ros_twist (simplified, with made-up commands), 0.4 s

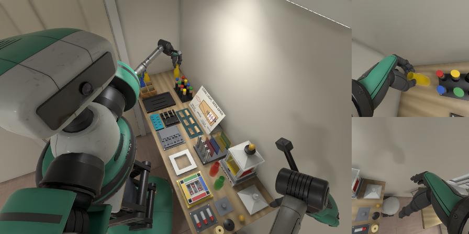R 577 -132 384, 0 0 -100, 100 0 0, 96, tips 15 -12 123, 21 106 124, 4 106 125, -13 107 122, -28 104 102. L 231 811 159, 0 0 -100, -58 -82 0, 18, tips 15 -31 124, 24 -63 126, 6 -65 125, -10 -40 64, -21 -39 57. Base. Camera 254 -248 894, -1 62 -78, 100 3 1

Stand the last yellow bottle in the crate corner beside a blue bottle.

right_twist: {linear: {x: 0.000, y: 0.000, z: 0.000}, angular: {x: 0.00, y: 0.00, z: 0.00}}
right_gripper: {position: 0.096}
right_thumb: {thumb_x: 0.000, thumb_y: 0.000, thumb_z: 0.000}
right_index: {index_x: 0.000, index_y: 0.000, index_z: 0.000}
right_middle: {middle_x: 0.000, middle_y: 0.000, middle_z: 0.000}
right_ring: {ring_x: 0.000, ring_y: 0.000, ring_z: 0.000}
right_little: {little_x: 0.000, little_y: 0.000, little_z: 0.000}
left_twist: {linear: {x: -0.151, y: -0.165, z: 0.079}, angular: {x: 0.01, y: 0.00, z: 0.00}}
left_gripper: {position: 0.003}
left_thumb: {thumb_x: 0.003, thumb_y: -0.013, thumb_z: -0.004}
left_index: {index_x: -0.003, index_y: 0.009, index_z: -0.003}
left_middle: {middle_x: 0.000, middle_y: 0.010, middle_z: -0.004}
left_ring: {ring_x: 0.000, ring_y: 0.000, ring_z: -0.009}
left_little: {little_x: 0.002, little_y: -0.003, little_z: -0.004}
cmd_vel: {linear: {x: 0.000, y: 0.000}, angular: {z: 0.000}}
